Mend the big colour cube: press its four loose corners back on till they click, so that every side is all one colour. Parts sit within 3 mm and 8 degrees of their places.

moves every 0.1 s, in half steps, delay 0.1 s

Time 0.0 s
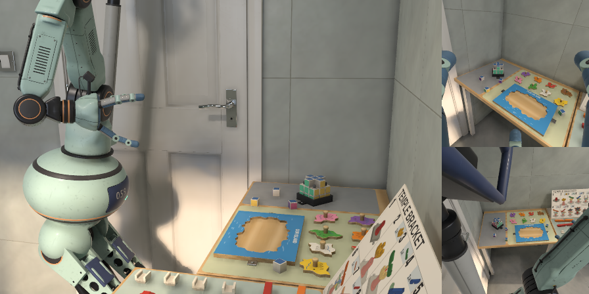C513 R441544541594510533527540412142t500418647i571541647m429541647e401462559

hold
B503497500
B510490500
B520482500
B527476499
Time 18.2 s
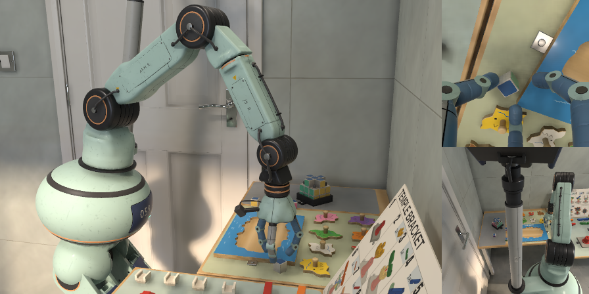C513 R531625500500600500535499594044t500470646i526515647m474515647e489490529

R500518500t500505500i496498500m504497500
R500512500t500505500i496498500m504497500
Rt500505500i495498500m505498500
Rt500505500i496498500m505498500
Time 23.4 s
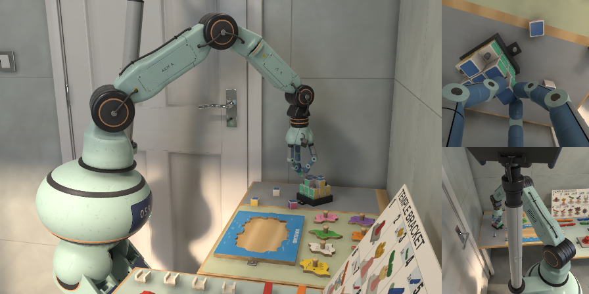C513 R565606614505600504414502551015t500480646i505503646m483511646e497491587

hold
R508502509500502500500
R514504518500504500500
R511508514
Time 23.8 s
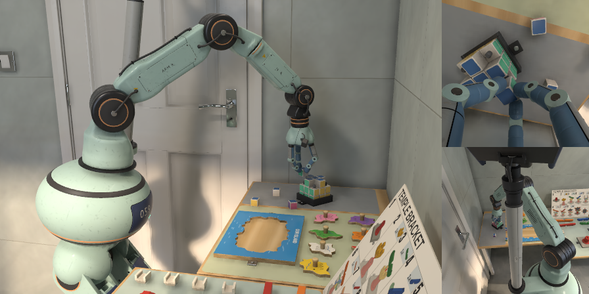C513 R566606615505600504414502551015t500480646i505503646m483511646e497492587

R503512506i494496496m511490494
R500516500
R500518498
R502516500
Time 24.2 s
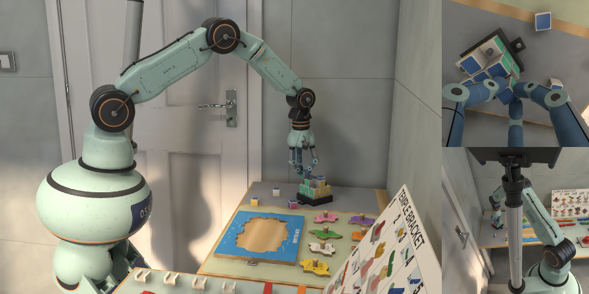C513 R567609616505600504415502552015t500480646i505503645m483510646e499494588

R502514500
hold
hold
R500500500
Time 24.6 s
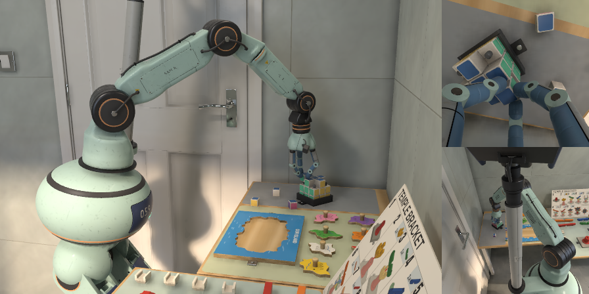C513 R568611616505600504415502552015t500480646i505503645m483510646e500496588

hold
Rt500508496i495497497m509492495
Rt500503499i498499499m503497499
R500500500500498500500t500499500i501501500m499501500
Rt500497500i503502500m497502500
R500500500500502500500t500495500i505503500m496502500
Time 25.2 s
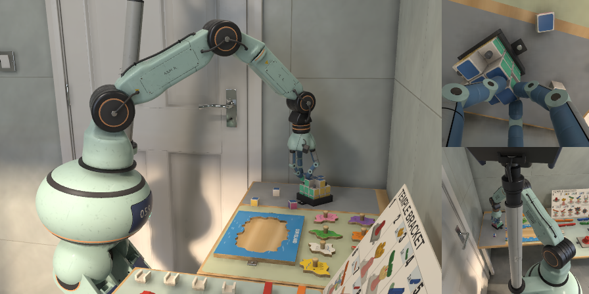C513 R568611616505600504414503551016t500479646i505503646m482511647e500496588

Rt500486500i521512501m488506500
R500498500t500490500m491504500
R500494500t500496500m495502500
R498490500
